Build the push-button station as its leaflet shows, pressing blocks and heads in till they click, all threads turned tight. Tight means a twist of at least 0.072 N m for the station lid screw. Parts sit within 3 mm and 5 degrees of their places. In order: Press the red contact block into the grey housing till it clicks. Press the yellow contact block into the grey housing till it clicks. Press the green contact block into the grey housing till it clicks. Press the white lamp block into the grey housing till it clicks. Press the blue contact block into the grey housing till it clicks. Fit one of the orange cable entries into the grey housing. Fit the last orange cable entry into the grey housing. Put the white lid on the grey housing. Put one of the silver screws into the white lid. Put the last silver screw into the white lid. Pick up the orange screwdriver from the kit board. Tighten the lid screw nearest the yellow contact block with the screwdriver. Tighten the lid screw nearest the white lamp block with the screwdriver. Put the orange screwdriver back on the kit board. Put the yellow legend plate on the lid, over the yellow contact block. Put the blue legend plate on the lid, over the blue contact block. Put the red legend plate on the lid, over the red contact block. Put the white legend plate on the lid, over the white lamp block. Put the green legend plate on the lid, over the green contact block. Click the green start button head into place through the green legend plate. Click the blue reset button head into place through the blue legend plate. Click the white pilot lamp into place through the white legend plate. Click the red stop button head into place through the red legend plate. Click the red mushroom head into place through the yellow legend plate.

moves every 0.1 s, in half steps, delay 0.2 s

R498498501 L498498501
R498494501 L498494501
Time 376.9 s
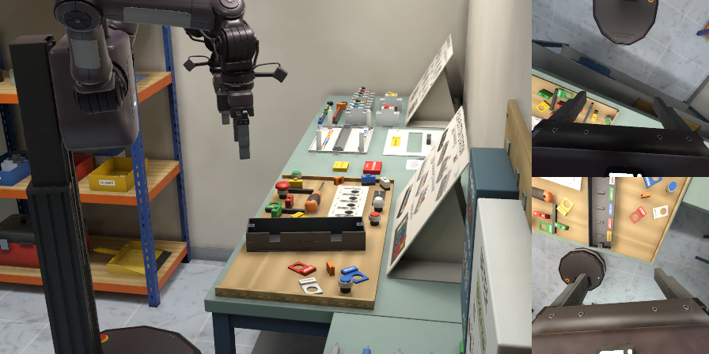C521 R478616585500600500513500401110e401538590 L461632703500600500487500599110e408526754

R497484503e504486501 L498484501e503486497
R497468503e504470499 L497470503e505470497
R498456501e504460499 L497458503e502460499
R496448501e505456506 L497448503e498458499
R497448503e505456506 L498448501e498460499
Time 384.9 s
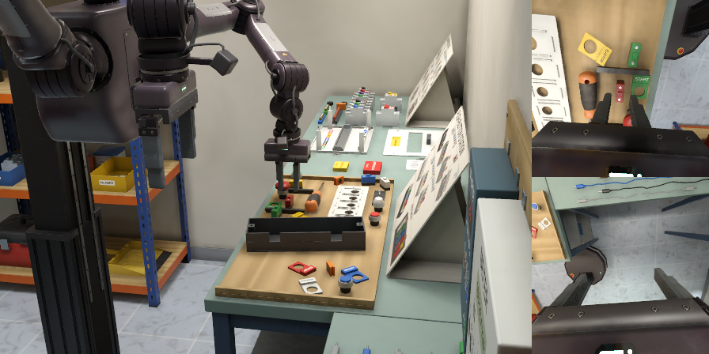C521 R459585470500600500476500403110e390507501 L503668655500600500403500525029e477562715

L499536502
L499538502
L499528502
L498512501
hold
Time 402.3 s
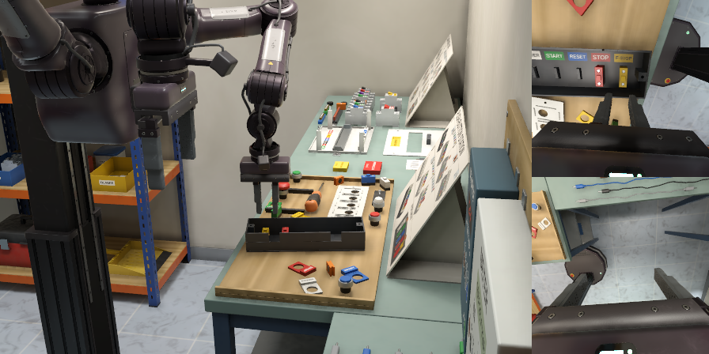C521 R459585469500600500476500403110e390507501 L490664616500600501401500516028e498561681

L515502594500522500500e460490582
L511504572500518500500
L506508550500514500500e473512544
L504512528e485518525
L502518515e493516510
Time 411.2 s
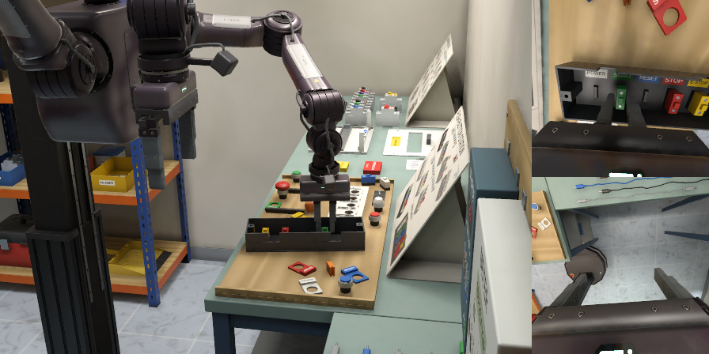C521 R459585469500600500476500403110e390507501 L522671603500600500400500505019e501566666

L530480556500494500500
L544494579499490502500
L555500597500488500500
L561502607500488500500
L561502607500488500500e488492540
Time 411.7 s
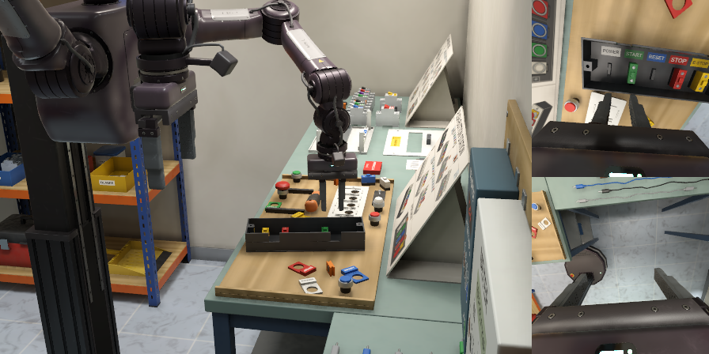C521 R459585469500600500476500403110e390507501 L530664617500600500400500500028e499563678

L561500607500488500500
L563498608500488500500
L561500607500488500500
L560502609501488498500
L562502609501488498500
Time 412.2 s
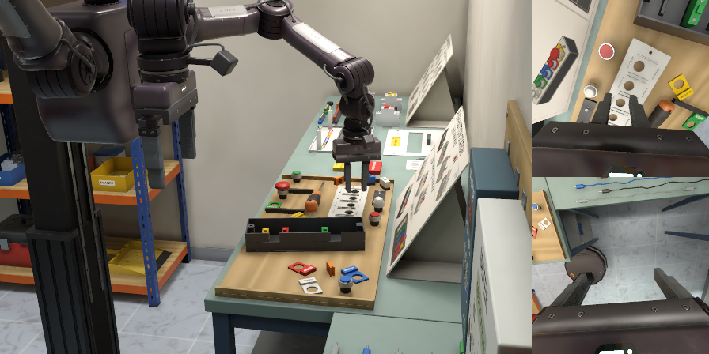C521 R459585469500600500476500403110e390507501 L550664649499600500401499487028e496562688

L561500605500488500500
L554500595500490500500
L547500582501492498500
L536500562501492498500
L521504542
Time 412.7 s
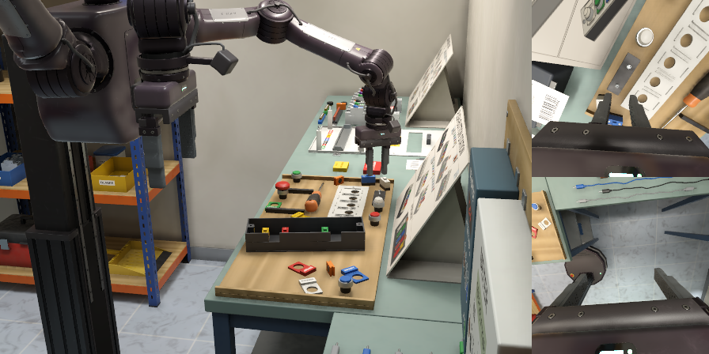C521 R460585470500600500476500403110e390507501 L566665676500600499403500477028e497566685

L510510524
L503514511
L499510504
L496502501
hold
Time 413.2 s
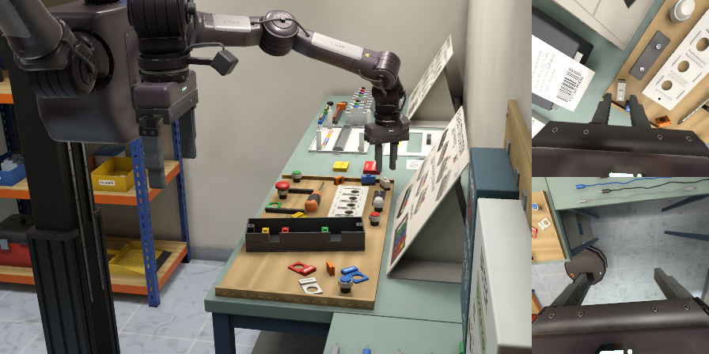C521 R459585470500600500476500403110e389507501 L570668682500600500403500475028e499572678

hold
hold
hold
L494500500500498500500
L492500500
hold
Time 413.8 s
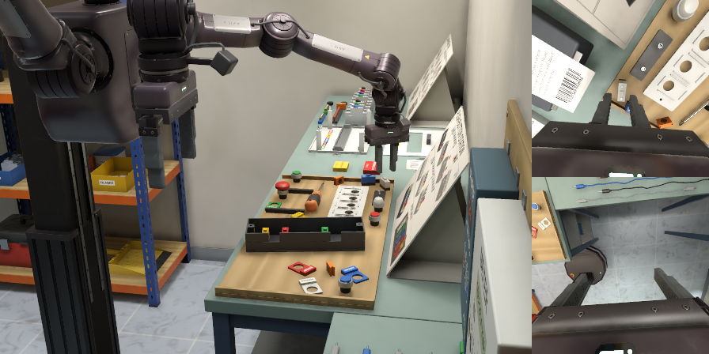C521 R459585470500600500476500403110e390507501 L570668682500600500403500475028e498572678

L494498500
hold
hold
L494514500
L494530498
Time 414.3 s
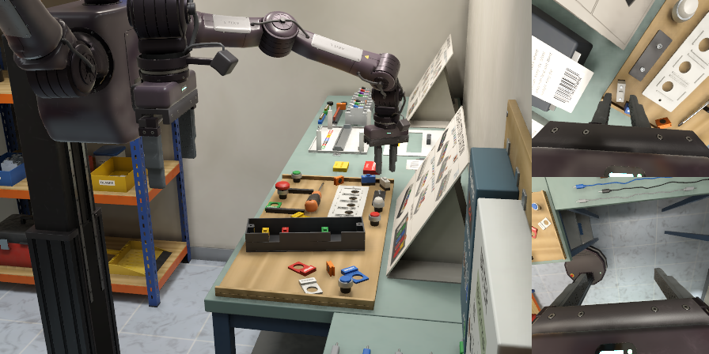C521 R459585470500600500476500403110e390507501 L570669682500600500403500474028e498571679

L494536498
L496532499501500498500
L494520500
hold
hold
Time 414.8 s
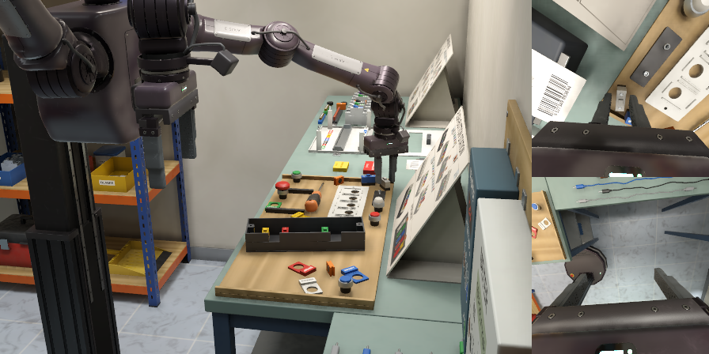C521 R460585469500600500476500403110e390507501 L570677682500600500403500474028e498578675

L494496500500500500471
hold
L496498501
hold
hold
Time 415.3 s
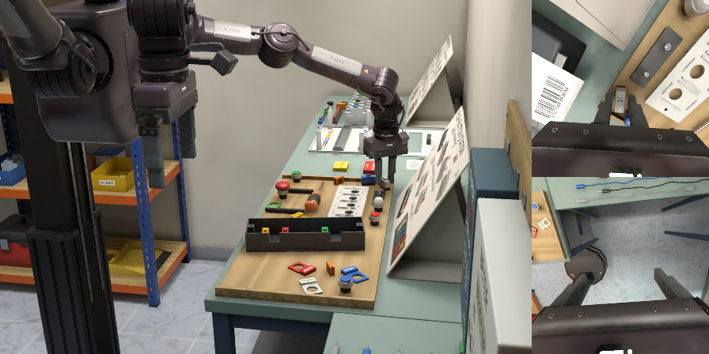C521 R459585470500600500476500403110e390507501 L570677682500600500403500474014e498578675

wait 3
L494482500
L494464500
L494448498
L488442490
L478456469500504500500
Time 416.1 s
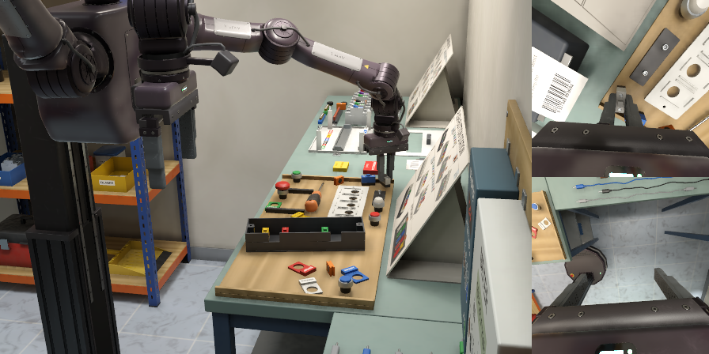C521 R460585470500600500476500403110e390507501 L570672682500600500403500474013e498572679

L469474443500508500500
L459486418499510502500
L452488399499510502500
L447490389500512500500
L445490386500514500500
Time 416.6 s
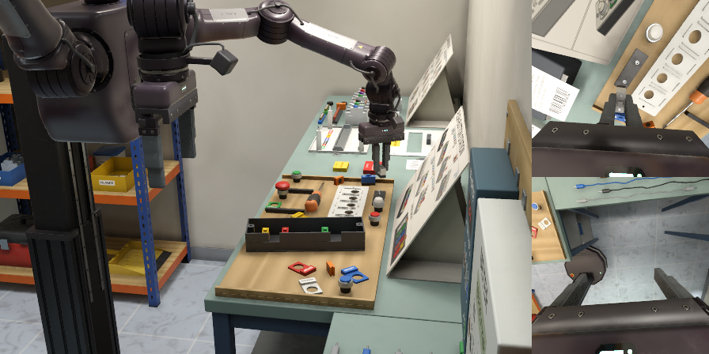C521 R459585470500600500476500403110e390507501 L562663667500600500402500480013e496563687

L447490387500514500500
L447488387500512500500
L447490389500512500500
L447490389498514501500
L446492391498514501500
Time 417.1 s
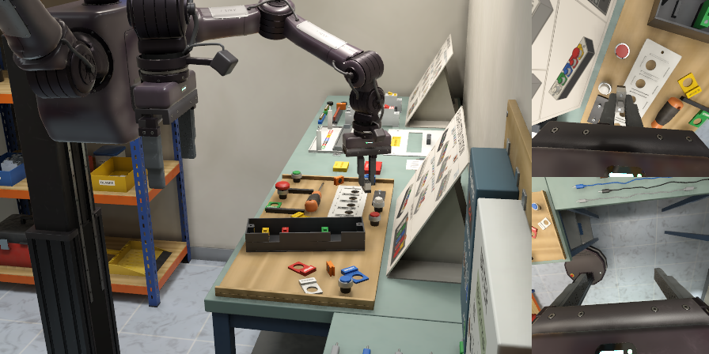C521 R459585469500600500476500403110e390507501 L547660632501600501400501494013e498561680

L451490396500512500500e513494433
L456492413500510500500
L466494430498508499500
L477504456498506499500
L486510477
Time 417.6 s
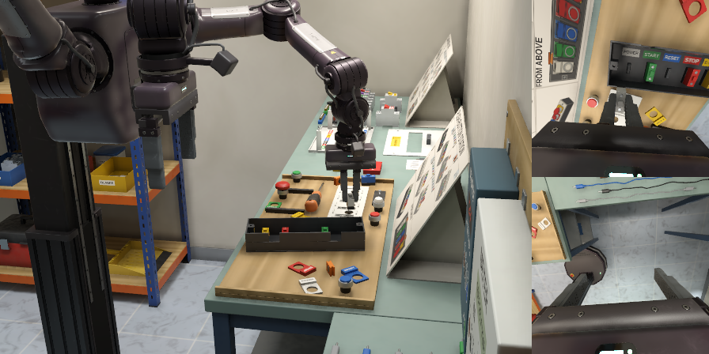C521 R459585469500600500476500403110e390507501 L535658607500600501400500504013e501561666

L492520491
L499526498
L499518502
hold
L498498501500500500500
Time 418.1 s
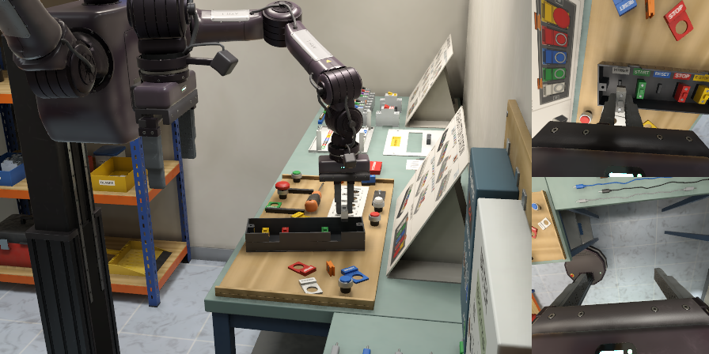C521 R459585470500600500476500403110e390507501 L533663602500600500400500506013e501564662

hold
L497502503
L499516504
L501532504
L501540502
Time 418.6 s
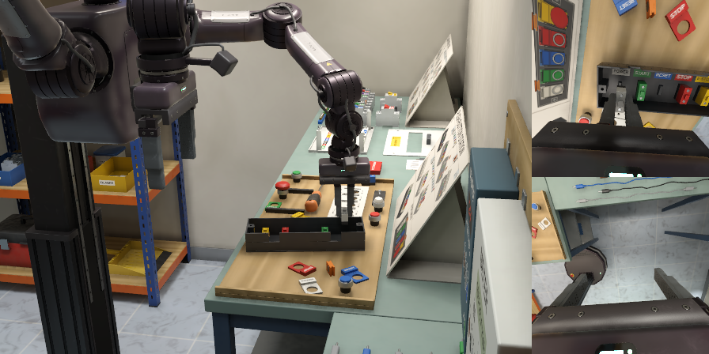C521 R459585469500600500476500403110e390507501 L533665602500600500400500506013e501564662

L499542502
L498538501
L497532503
L497528503500500500500
L497528503
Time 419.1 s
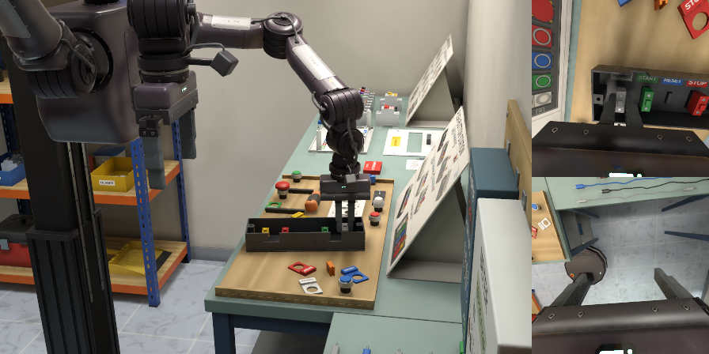C521 R459585469500600500476500403110e390507501 L533675602500600500400500506013e501570659

L497530503
L497528503
L496518505
L496506505
L496498505
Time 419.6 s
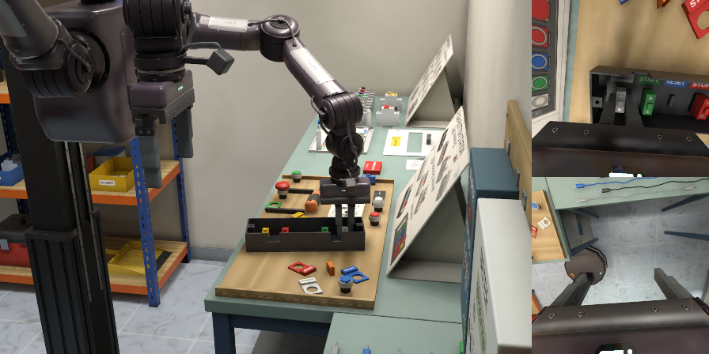C521 R459585470500600500476500403110e390507501 L533676602500600500400500506013e501571658

L497492503
hold
hold
hold
hold
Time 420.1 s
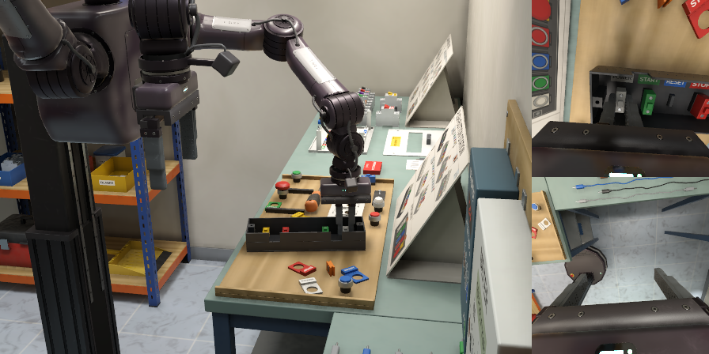C521 R460585469500600500476500403110e390507501 L533675602501600500400501506013e501570659

hold
L497500503
L497504503499500502510
L497504503499500502506
hold
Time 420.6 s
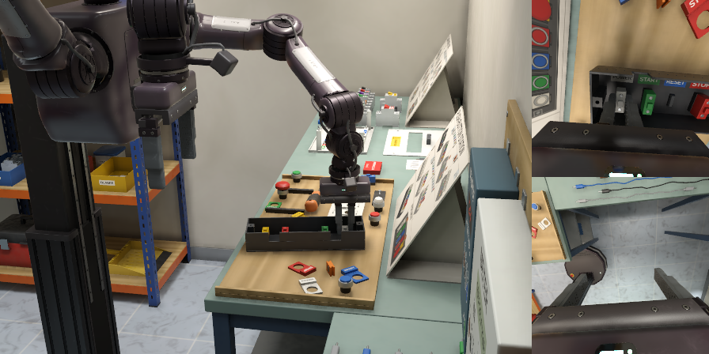C521 R460585469500600500476500403110e390507501 L533675602501600500400501506013e501570659

hold
hold
hold
L499496502
L498482501
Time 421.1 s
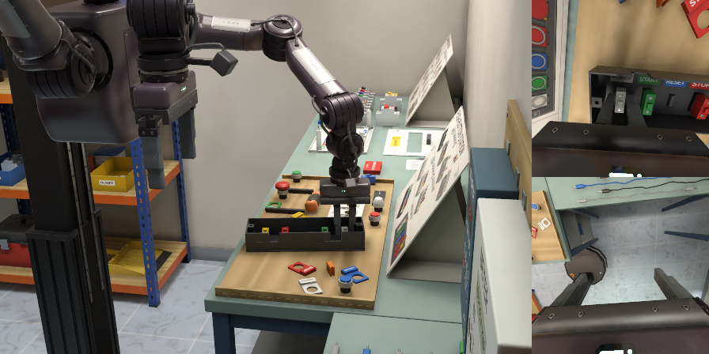C521 R459585469500600500476500403110e390507501 L533676602500600500400500506019e501571659

L497466503500500500509
L500452508
L502446515500498500500
L507460533500484500500
L514482560500468500500
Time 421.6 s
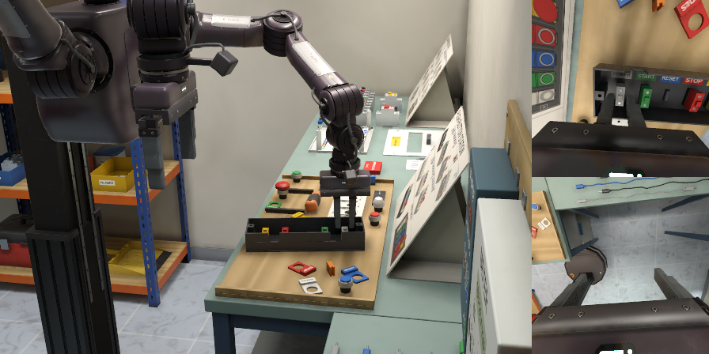C521 R459585469500600500476500403110e390507501 L533666603500600500400500505019e501565662

L523496588500454500500
L530500606500444500500
L533502618500440500500
L532500621500438500500
L532500620500438500500
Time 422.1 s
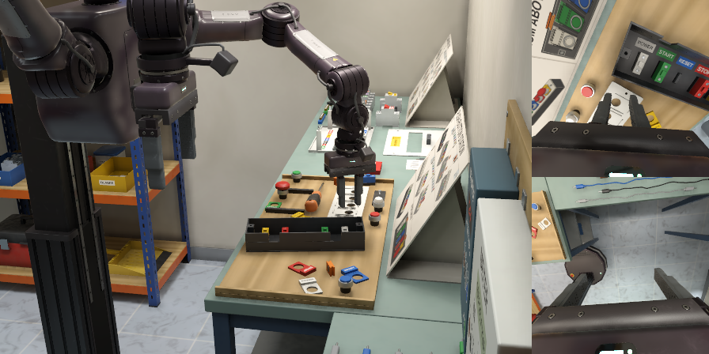C521 R460585470500600500476500403110e390507501 L541664627500600501408500461028e498565680

L534500620500438500500
L532502621500438500500
L532502620500438500500
L534500620500436500500
L533500618501438498500e491502516
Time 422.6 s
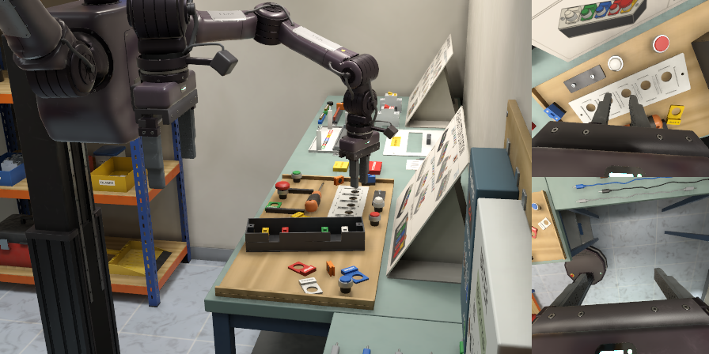C521 R459585469500600500476500403110e390507501 L550665660499600500446500416028e492567696

L529500608501444498500
L523498592500452500500
L516502567500464500500
L511504543501476498500
L506510523501488498500
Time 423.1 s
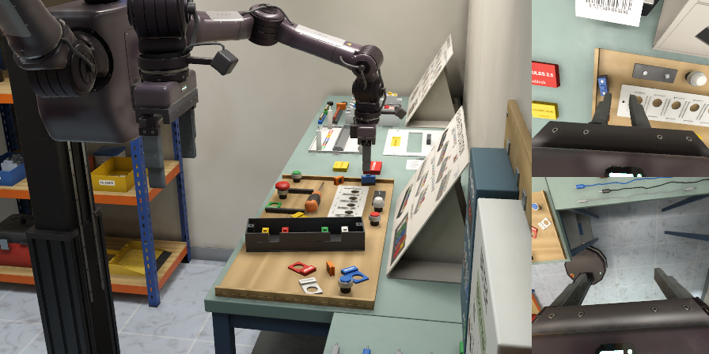C521 R459585470500600500476500403110e390507501 L558665686499600499490499400028e490569698

L501516513502496501500
L498512506
L498502499
hold
hold
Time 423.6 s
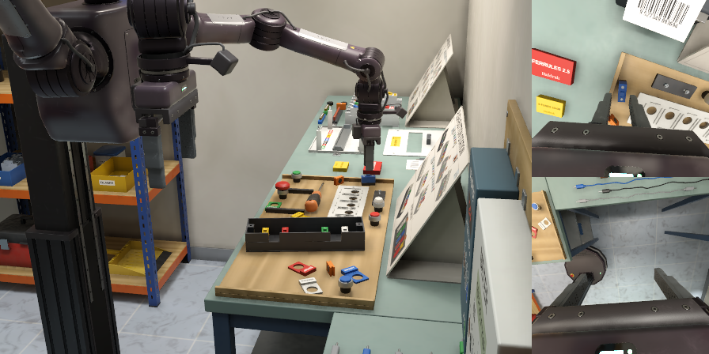C521 R460585470500600500476500403110e390507501 L560668691499600500499500400028e491571696

hold
hold
hold
L498498499
hold
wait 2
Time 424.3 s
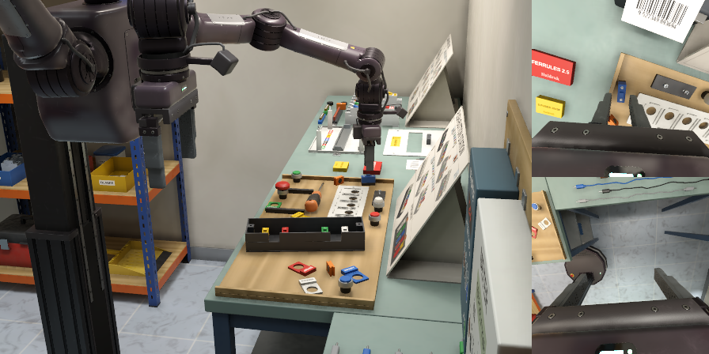C521 R460585470500600500476500403110e390507501 L560668690499600500498500400028e491571696

L496516499499498498500
L495532496499496498500
L494538498
L498534499
L498520501
hold
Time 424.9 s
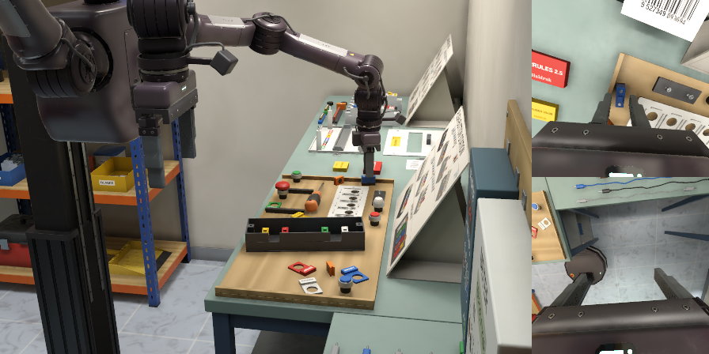C521 R459585470500600500476500403110e390507501 L559675690500600500500500400028e492575695

L496498501
L496498501500498500471
hold
hold
hold
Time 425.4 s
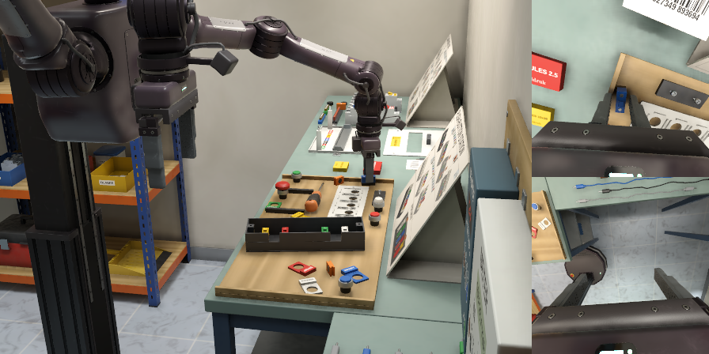C521 R459585470500600500476500403110e390507501 L559677690500600499501499400028e492575694

hold
hold
hold
hold
L496480499
L495464496
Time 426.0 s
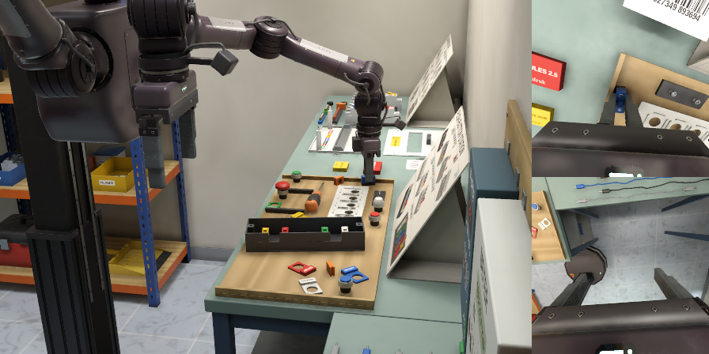C521 R459585470500600500476500403110e390507501 L559677690500600500501500400013e492575694

L485460479500492500500
L474466459500480500500
L459474434500466500500
L446482412500454500500
L439486395500448500500
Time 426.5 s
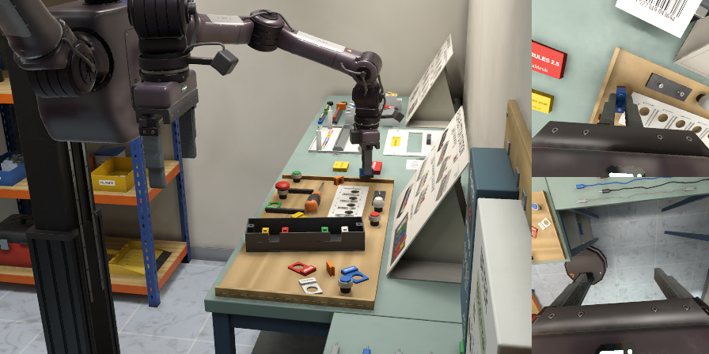C521 R459585470500600500476500403110e390507501 L556669684500600500512500401013e488571701

L436486390500446500500e501502498
L436486390500444500500
L436484390499444502500
L434486389498444501500e522498467
L436484388498444499500e529478456
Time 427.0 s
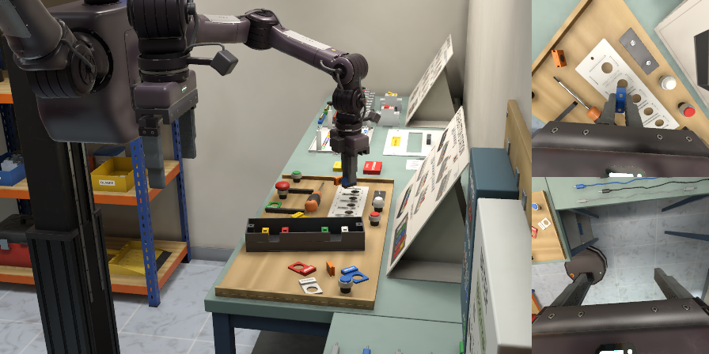C521 R459585470500600500476500403110e390507501 L539665655501600501558500419013e488573701

L436484390500444500500e536472442
L435484392499442502500e536474431
L435486392499444502500e535472423
L440486397500446500500e528478423
Re507500498 L448488412500454500500e523484428
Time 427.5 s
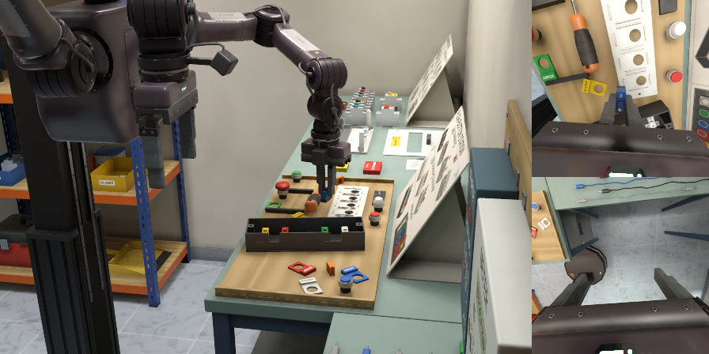C521 R459585469500600500476500403110e390507501 L520661621500600501593500464013e497566686

Re507504498 L457492432498462499500e516490438
L473500457498474499500
L484508477500484500500
L492520491
L496526499
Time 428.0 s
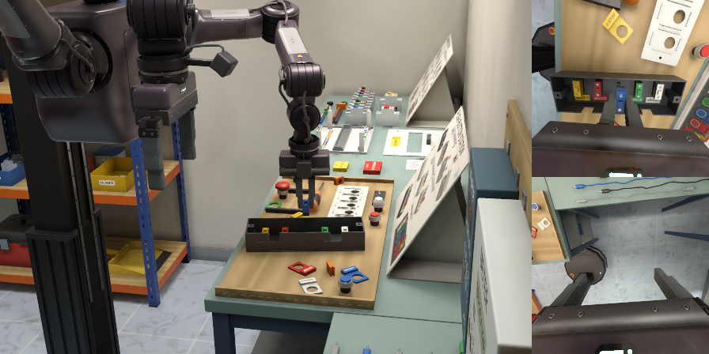C521 R459585469500600500476500403110e390507501 L511659604500600501600500493013e500564671

L498518501
hold
hold
hold
hold
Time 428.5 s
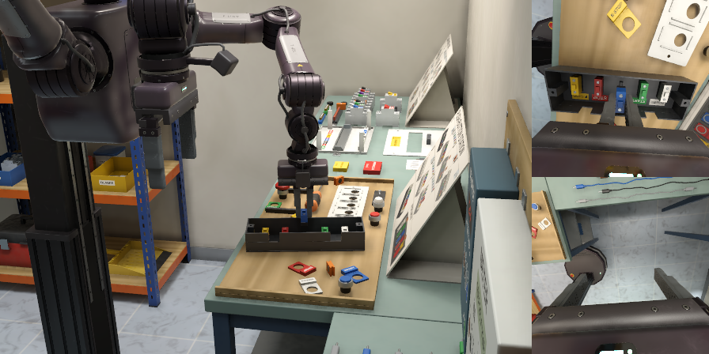C521 R459585469500600500476500403110e390507501 L510664603500600501600500494013e500566670

hold
L501498504
hold
L501500504
hold
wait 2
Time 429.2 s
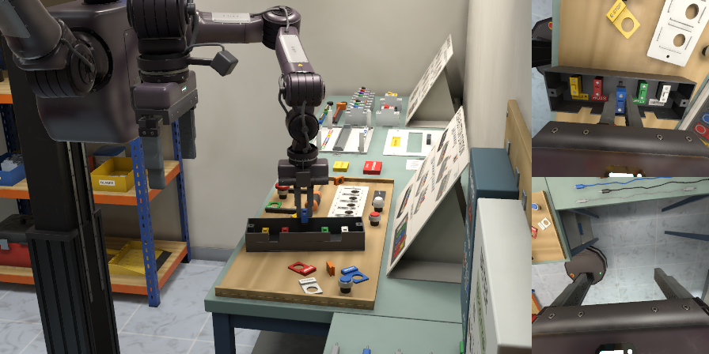C521 R459585469500600500476500403110e390507501 L510664603500600501600500494013e500566671

L497516503498500499500
L497532503498500501500
L497540503
L498542501
L499538502
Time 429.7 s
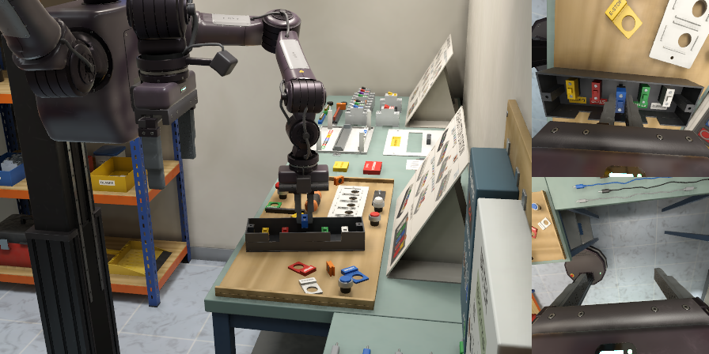C521 R459585469500600500476500403110e390507501 L510671604500600500600500494013e500570670

L498532501
L498526501
L497528503
L497530503
L497528503
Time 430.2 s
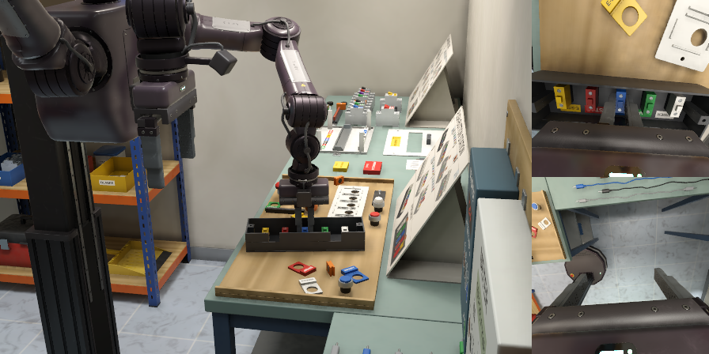C521 R458585470500600500476500403110e390507501 L510676604500600500600500495013e500573669

L497518503
L497506503e501498498
L497498503e501490502
L497492503
hold
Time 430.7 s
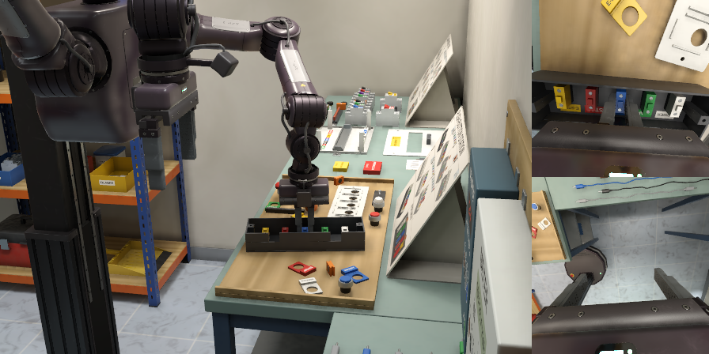C521 R460585469500600500476500403110e390507501 L510676603500600500600500495013e500572669

hold
L498494501
hold
hold
hold
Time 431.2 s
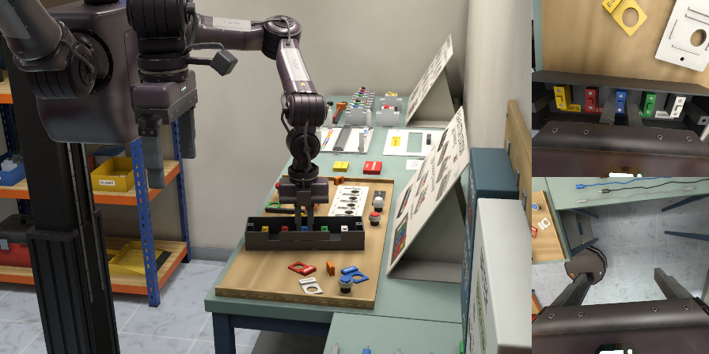C521 R459585469500600500476500403110e390507501 L510675604500600500600500494013e500572669

L499502502
L497506503498500499510
L497504503500500500506
hold
hold
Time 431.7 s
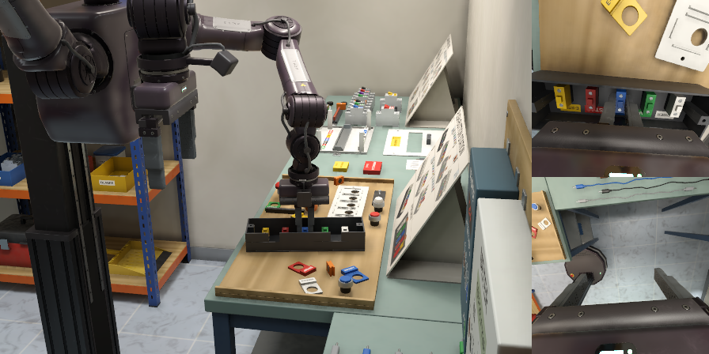C521 R459585469500600500476500403110e390507501 L510676604500600500600500495017e500572669

L499498502
L499484502
L499466502
L498452499
L500446494498500499504
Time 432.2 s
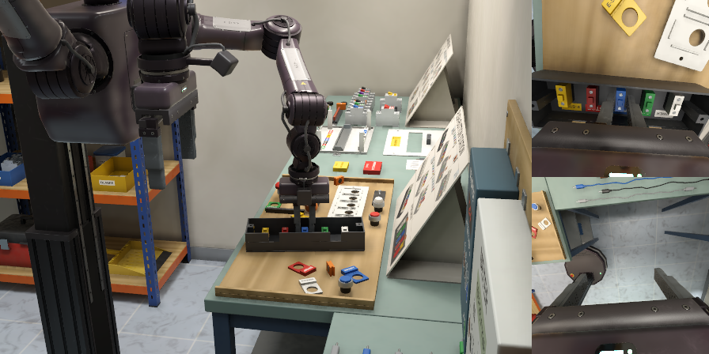C521 R459585469500600500476500403110e390507501 L510671603500600500600500495019e500571669

L506460473498496499500
L515480448500490500500
L525496422502486501500
L528502402500482500500e499496389
L530506396500480500500e489494378
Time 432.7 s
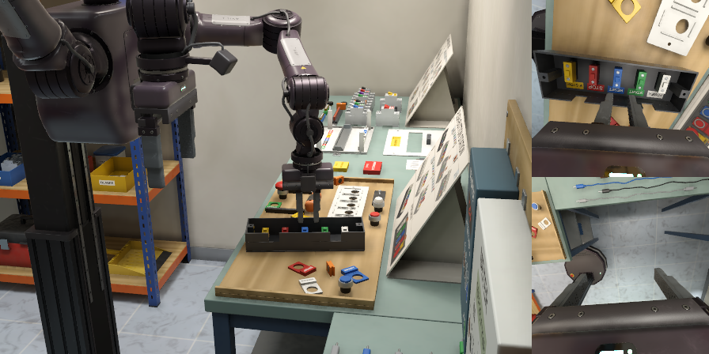C521 R459585469500600500476500403110e390507501 L515665589499600500600501503023e501568660

L530506403501482498500e478504381
L523508421499486498500
L516510444498488499500
L510518472498492499500
L506518487
